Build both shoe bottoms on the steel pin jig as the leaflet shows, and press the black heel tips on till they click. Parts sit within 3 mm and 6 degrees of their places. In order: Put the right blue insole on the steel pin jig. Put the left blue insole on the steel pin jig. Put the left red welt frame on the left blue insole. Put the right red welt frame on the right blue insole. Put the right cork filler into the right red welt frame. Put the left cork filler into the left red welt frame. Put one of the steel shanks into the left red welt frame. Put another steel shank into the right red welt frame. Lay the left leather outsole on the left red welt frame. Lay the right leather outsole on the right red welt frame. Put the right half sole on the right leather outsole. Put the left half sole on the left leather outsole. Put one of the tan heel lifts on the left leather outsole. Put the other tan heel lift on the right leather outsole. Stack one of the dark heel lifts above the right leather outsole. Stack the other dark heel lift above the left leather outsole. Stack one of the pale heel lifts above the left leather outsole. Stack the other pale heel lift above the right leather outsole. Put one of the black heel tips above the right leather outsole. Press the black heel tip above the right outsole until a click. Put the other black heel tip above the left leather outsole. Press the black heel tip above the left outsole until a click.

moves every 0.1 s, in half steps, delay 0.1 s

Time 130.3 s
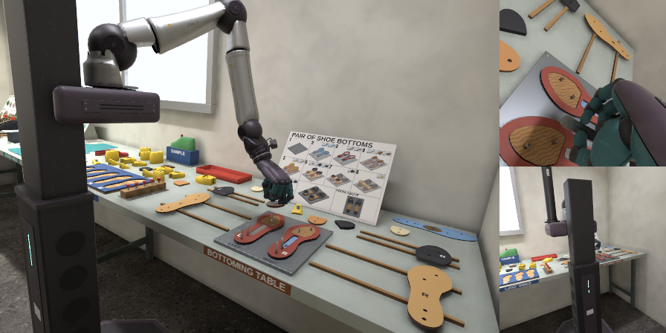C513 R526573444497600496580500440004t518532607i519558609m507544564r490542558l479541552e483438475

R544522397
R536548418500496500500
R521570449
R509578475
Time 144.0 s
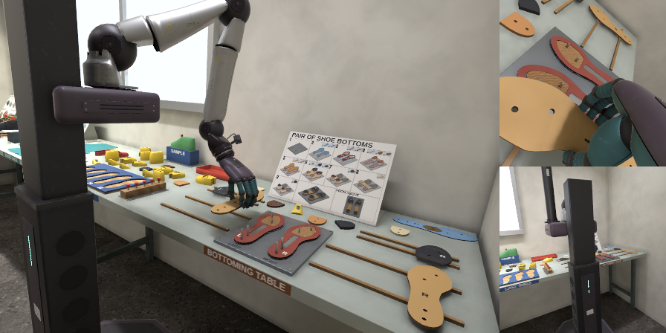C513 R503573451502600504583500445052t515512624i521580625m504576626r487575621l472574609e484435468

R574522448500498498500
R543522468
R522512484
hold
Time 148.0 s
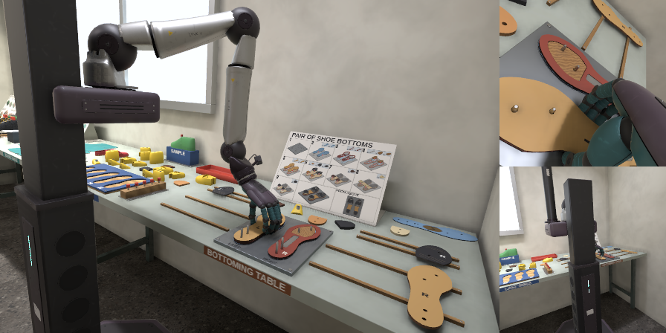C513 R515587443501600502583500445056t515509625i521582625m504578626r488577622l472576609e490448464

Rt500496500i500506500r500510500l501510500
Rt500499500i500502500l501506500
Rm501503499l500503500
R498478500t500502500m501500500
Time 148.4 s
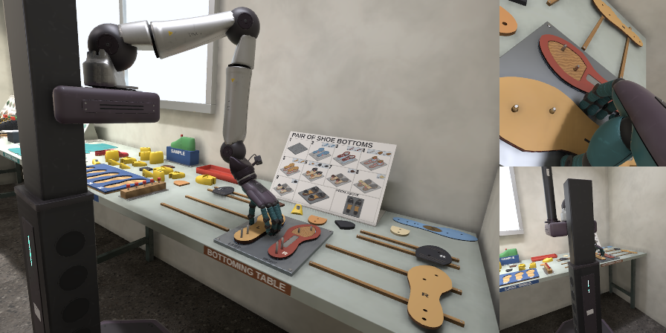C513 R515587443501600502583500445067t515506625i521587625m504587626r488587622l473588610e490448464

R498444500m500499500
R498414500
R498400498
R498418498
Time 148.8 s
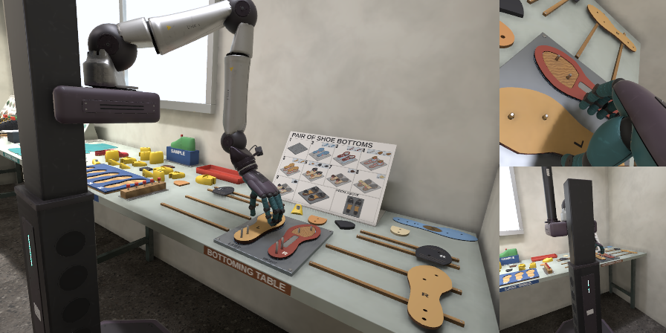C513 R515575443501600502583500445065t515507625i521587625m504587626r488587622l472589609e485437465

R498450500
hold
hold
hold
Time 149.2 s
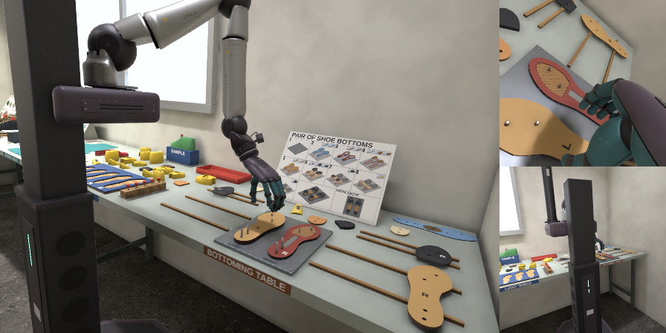C513 R515569443501600502583500445065t515507625i521587625m504587626r488587622l472589609e482431465

R498498498
hold
R498498498
R499498496
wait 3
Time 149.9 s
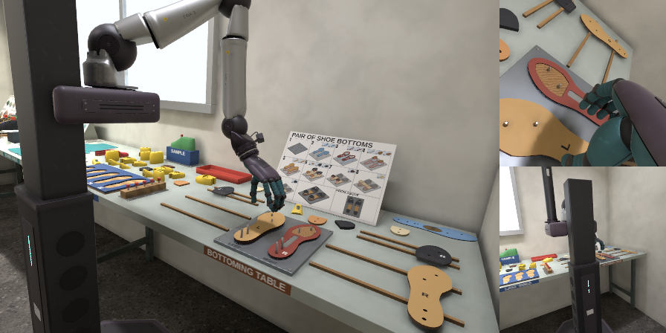C513 R516569442501600502583500445065t515507625i521587625m504587626r488587622l472589609e482431465

hold
B500494500
B499483500
B499470500
B499459500
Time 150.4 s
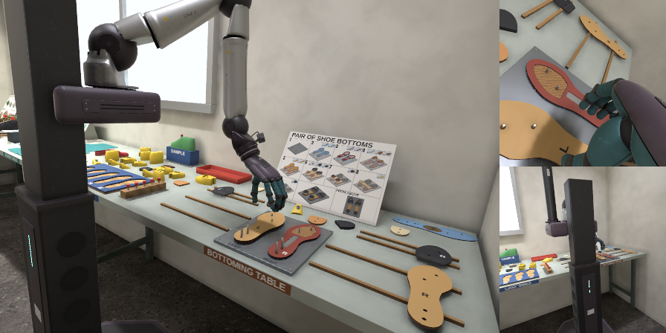C513 R518569440501600502583500445065t515507625i521587625m504587626r488587622l472589609e487431461

B499449500
B498442500
B498437500
B497434500
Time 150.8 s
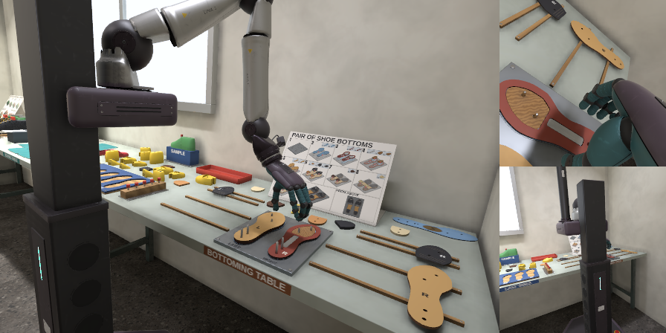C513 R536569425501600502583500445065t515507625i521587625m504587626r488587622l472589609e506431445

B497434500
B498436501
B498440501
B498446500
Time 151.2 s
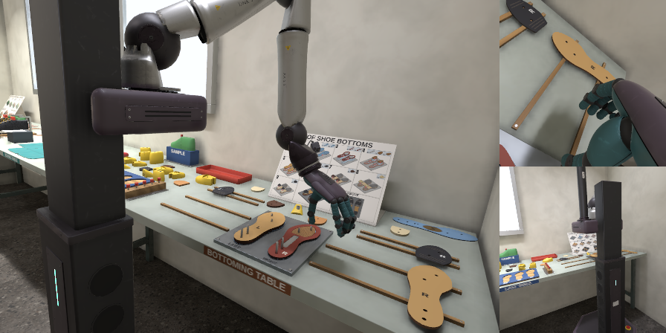C513 R557569407501600502583500445065t515507625i521587625m504587626r488587622l472589609e526431428

B498454500
R496498501 B499464500
B499476500
B500489500
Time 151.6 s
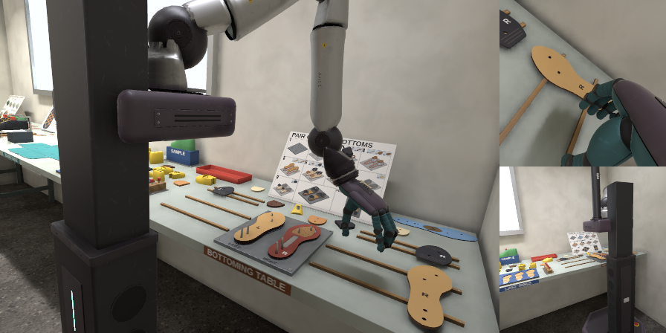C513 R571569395501600503583501445065t515507625i521587625m504587626r488587622l472589609e539431417

hold
hold
hold
hold
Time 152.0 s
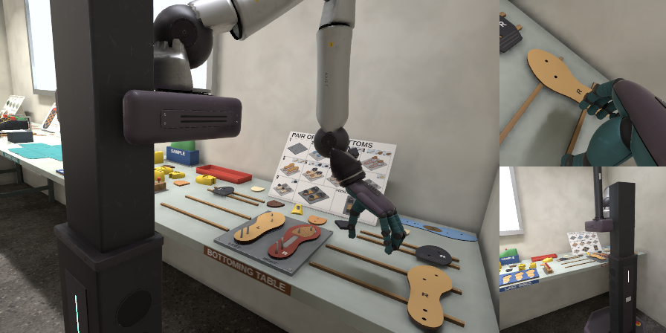C513 R572569395501600502583500445065t515507625i521587625m504587626r488587622l472589609e539431417

hold
hold
R498498500
hold
hold
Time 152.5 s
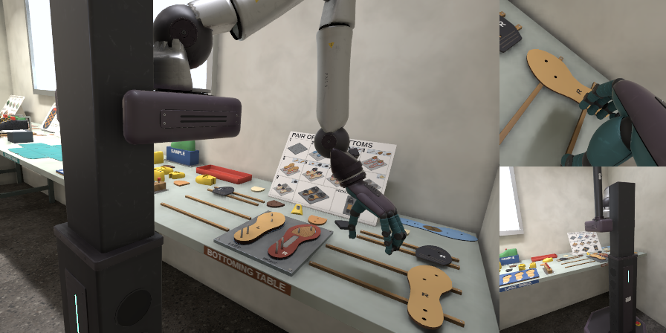C513 R572569395501600502583500445065t515507625i521587625m504587626r488587622l472589609e539431417

R525502487t500497500i500503500m500503500r500503500l500503499
R555506473
R586510459498502502500
R600512451
R606516451496502501500
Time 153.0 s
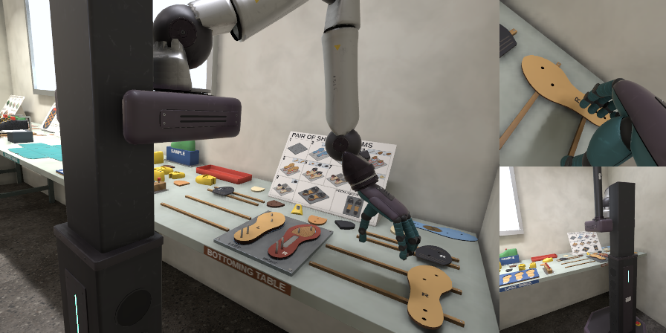C513 R582571390500600502583501444070t515505625i521589625m504589626r488590622l472592608e541435416

R602522452
R577540463498502500500
R548554475
R521546488
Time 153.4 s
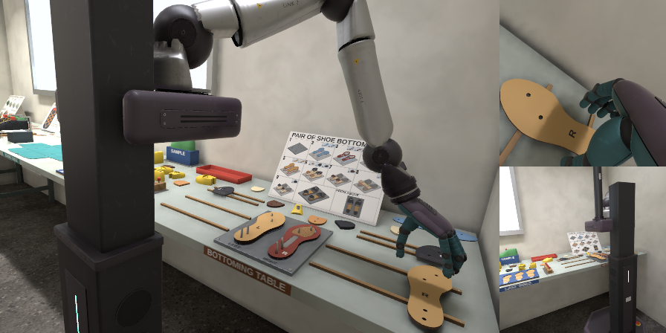C513 R599576383500600500582501443070t515504625i521589625m504589625r488590622l472592608e546445416

R507524495
R500506498
R498500500
hold
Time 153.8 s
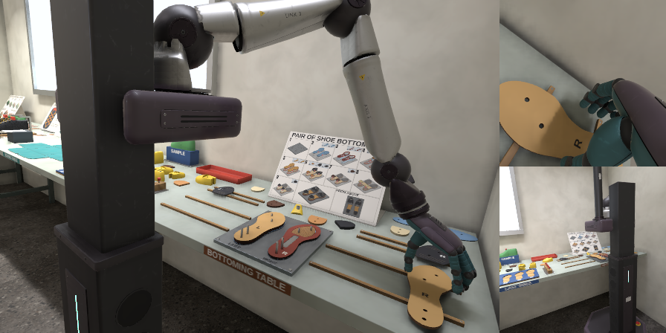C513 R601581382500600500582500443070t515504625i521589625m504589625r488590622l472592608e547449416

hold
hold
hold
R496498501
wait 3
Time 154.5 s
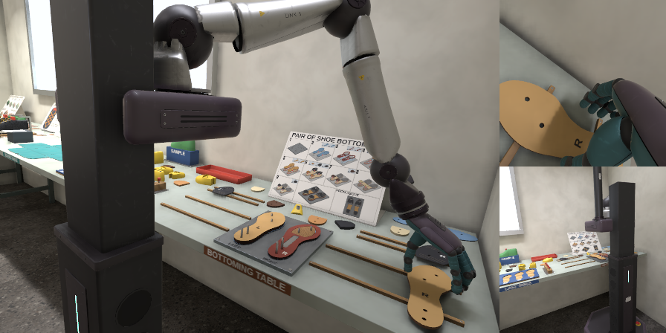C513 R601581382500600500582500443070t515504625i521589625m504589625r488590622l472592608e547449416

R494516501
R490534500
R488542500
R492538498
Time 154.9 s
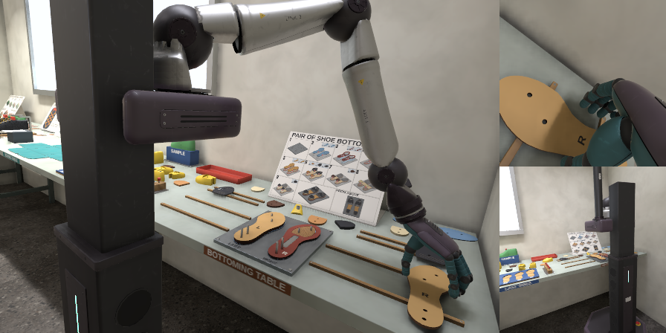C513 R600585382500600500582500443070t515504625i521589625m504589625r488590622l472592608e548452415

R496528499
R498520500
R498510500
hold
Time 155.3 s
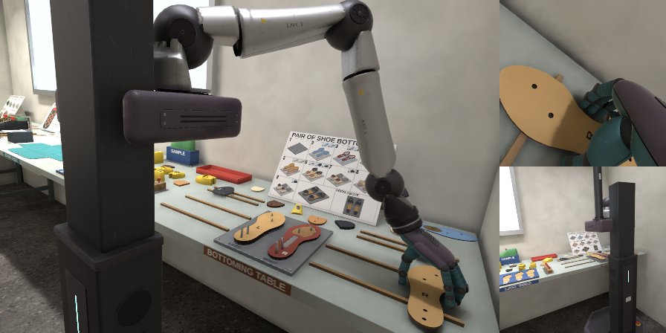C513 R599589382500600500582500443070t515504625i521589625m504589625r488590622l472592608e549456415

hold
Rt500505500i500495500m500495500r500495500l500495501
hold
Ri500495500m500495500r500495500l500495500
Rt500504500i500495500m500495500r500495500l500496500
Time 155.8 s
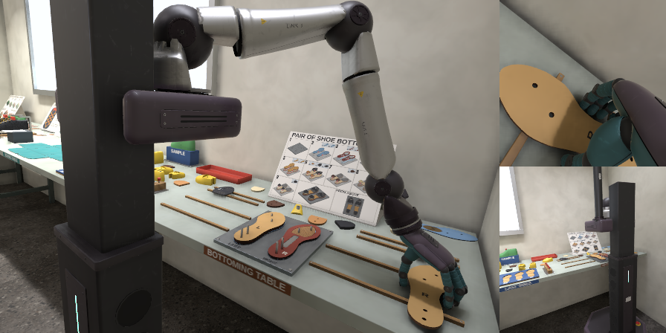C513 R599590382500600500582500443062t515508625i521585625m504585626r488585622l472587609e549456415

Rt500504500i500495500m500495500r500495500l500496500
Ri500495500m500495500r500495500l500495500
Rt500499500i500501500m500495500r500495500l500495500
Ri500501500m500495500r500495500l500495500
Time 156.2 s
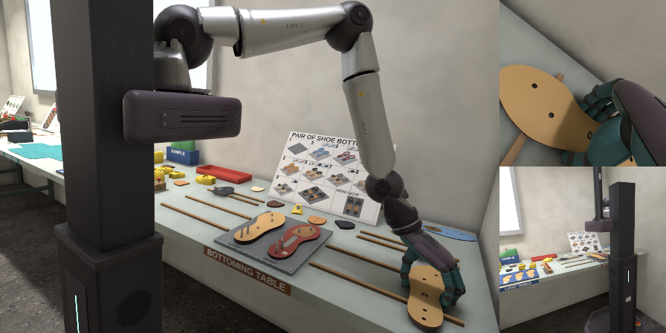C513 R599590382500600500582500443055t515511625i521581625m504580626r488580622l472581609e549456415

Rm500494500r500499500l500495500
Rt500506500i500497500m500500499l500498500
Rt500512499i500494499m500500499r500499500
Rt500516498i500492499m500499499
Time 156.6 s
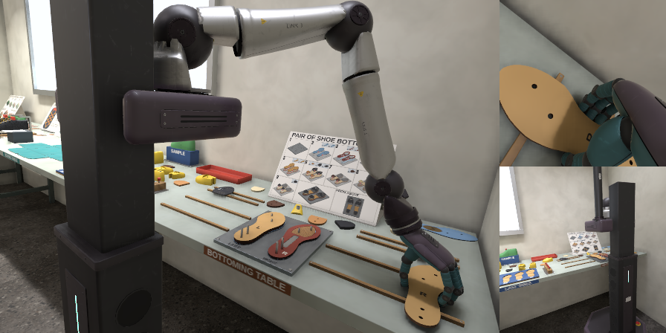C513 R599590382500600500582500443055t516510625i521581625m504577625r488578622l472576609e549456415

Rt500513499m500497500
Rt500514499i500492500m500494499r500498499l500498500
Rt500513499
hold
hold
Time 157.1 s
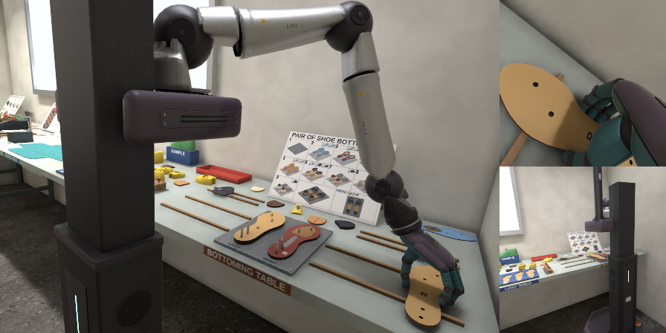C513 R599590382500600500582500443052t516512624i521580626m503577625r488578621l472575609e549456415

R498480500
R498460500
R493428503
R484408509
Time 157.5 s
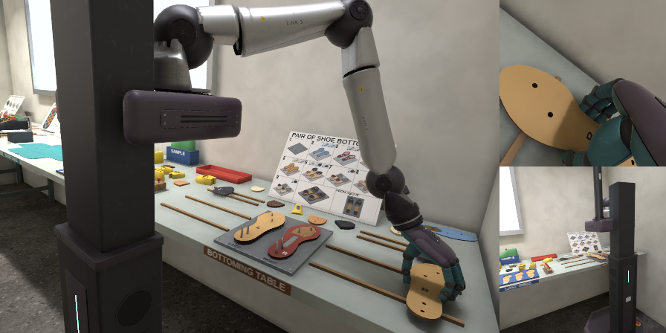C513 R599584382500600500582500443052t516512624i521580626m503577625r488578621l472575609e547451415

R457416532
R425442556
R401470573502498500500
R393486580502498498500e473460531
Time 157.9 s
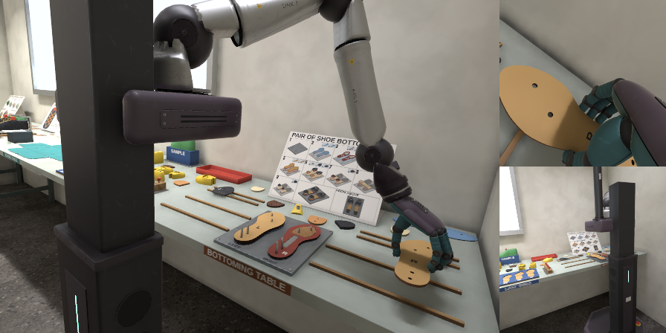C513 R589573390500600500582500443052t516512624i521580626m503577625r488578621l472575609e542438421

R389496581502498498500
R389500581502498498500
R389500581502498498500
R389498581
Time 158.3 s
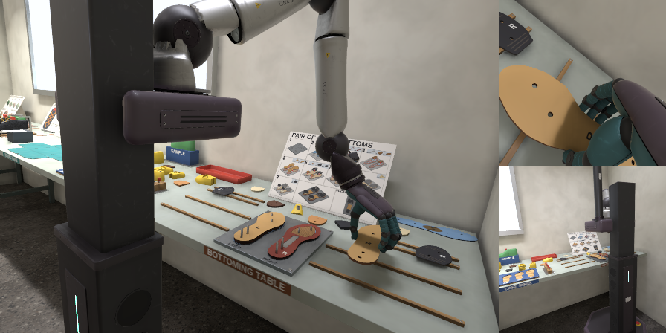C513 R570572404502600502583500444052t516512624i521580626m503577625r488578621l472575609e537434428

R389498583502498498500
R389500581t499514498i500492499r500499500
R391500581502498498500
R394502578e464508564
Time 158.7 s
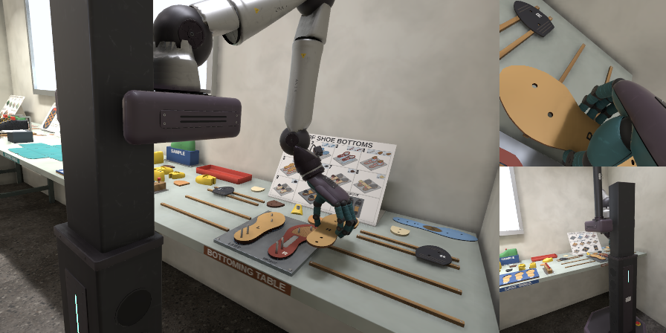C513 R551572418503600503583499445052t515512624i521580625m503577625r488578621l472575609e531434440

R406510568502498500500
R423520555
R452518533502500500500
R476510517
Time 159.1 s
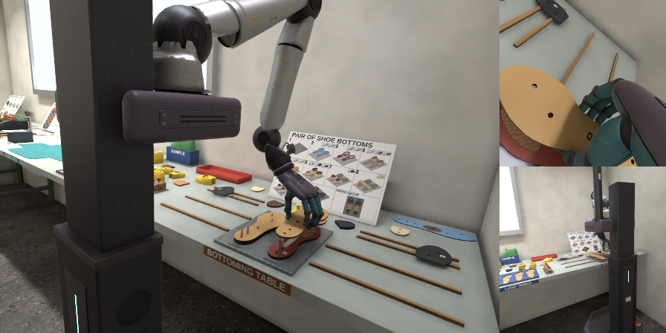C513 R537575429503600503584499446052t515512624i521580625m503577625r488578621l472575609e527438449

R493504505502500500500
hold
R500500498
hold
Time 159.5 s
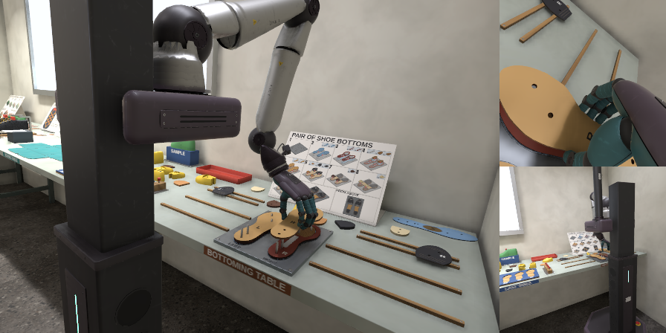C513 R536575430503600504584500446052t515512624i521580625m503577625r488578621l472575609e527439449

hold
hold
hold
R501498496
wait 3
R496502497501500496500
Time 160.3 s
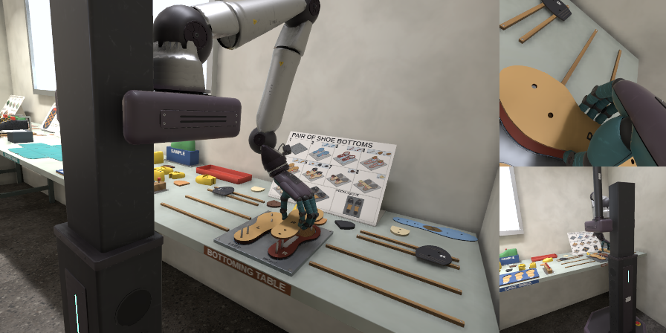C513 R537575430503600504584500446052t515512624i521580625m503577625r488578621l472575609e527439449

R495504497501500494500
R493508496502498492500
R493508496502498492500
R495508497
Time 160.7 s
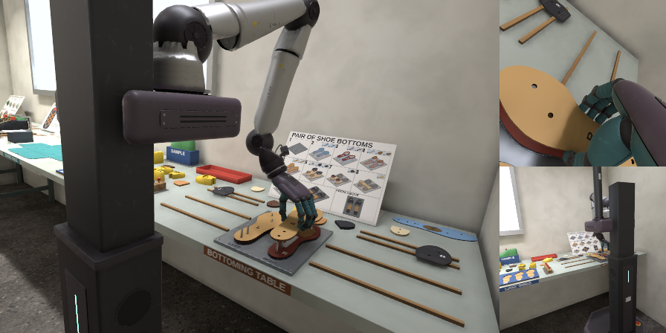C513 R536576429507600505584497446052t515512624i521580625m503577625r488578621l472575609e527442450

R496508497t501514499m501496499
R498508498
R498508498
R500510498
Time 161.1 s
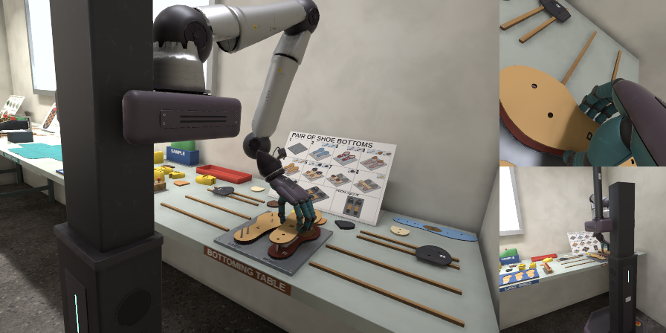C513 R536578429508600505584496446052t515512624i521580625m504577625r488578621l472575609e528444451

R500512498
R498510498
R498506498
hold
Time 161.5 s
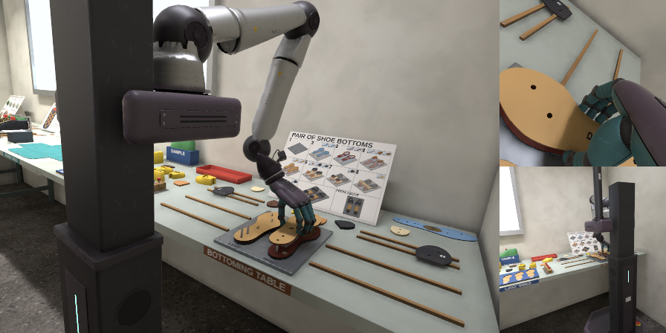C513 R536580429508600505584496446052t515512624i521580625m504577625r488578621l472575609e528446451

hold
hold
R500506500
R500512500
R500518500500500502500
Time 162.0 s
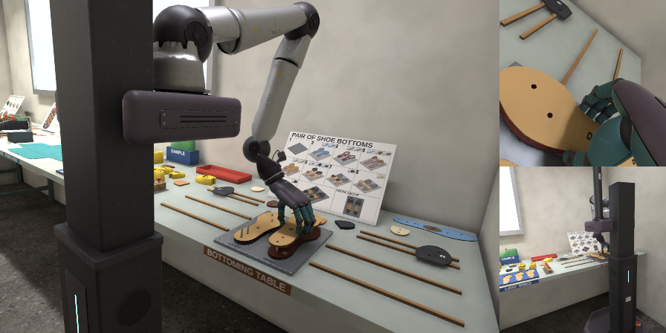C513 R536581429508600505584496446052t515512624i521580625m504577625r488578621l472575609e529447452

R500518498
R500516498498500502500
R500516500496500501500
R500518500
